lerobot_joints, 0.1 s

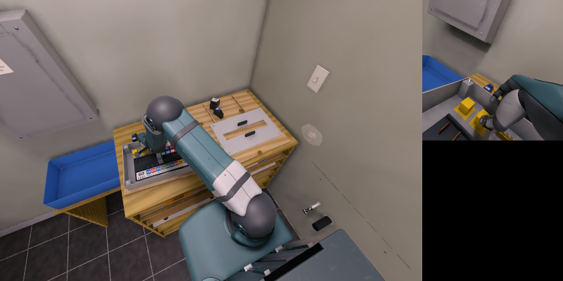R joints -22 60 97 -32 21, 659 276 78, 22 33 -92, 96 8 26, 21, tips 15 22 124, 15 72 126, 6 43 74. Torso joints 748. Base. Head -24 54. Camera 6 143 870, 54 -24 -81, -41 -91 0
{"j1.pos": -22.4, "j2.pos": 59.9, "j3.pos": 97.4, "j4.pos": -31.8, "j5.pos": 21.4, "grip.pos": 22, "thumb_x.pos": 14.9, "thumb_y.pos": 21.6, "thumb_z.pos": 124.2, "index_x.pos": 15.2, "index_y.pos": 71.8, "index_z.pos": 125.6, "middle_x.pos": 6.3, "middle_y.pos": 43.5, "middle_z.pos": 73.8, "t1.pos": 747.6, "forward.pos": 0.0, "left.pos": 0.0, "turn_left.pos": 0.0, "pan.pos": -24.4, "tilt.pos": 53.9}

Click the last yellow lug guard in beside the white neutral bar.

{"j1.pos": -23.1, "j2.pos": 59.4, "j3.pos": 95.1, "j4.pos": -26.8, "j5.pos": 6.9, "grip.pos": 22, "thumb_x.pos": 15.1, "thumb_y.pos": 21.1, "thumb_z.pos": 124.2, "index_x.pos": 15.9, "index_y.pos": 72.3, "index_z.pos": 125.6, "middle_x.pos": 6.3, "middle_y.pos": 43.6, "middle_z.pos": 73.9, "t1.pos": 747.6, "forward.pos": -0.1, "left.pos": 0.0, "turn_left.pos": 0.0, "pan.pos": -24.3, "tilt.pos": 53.9}
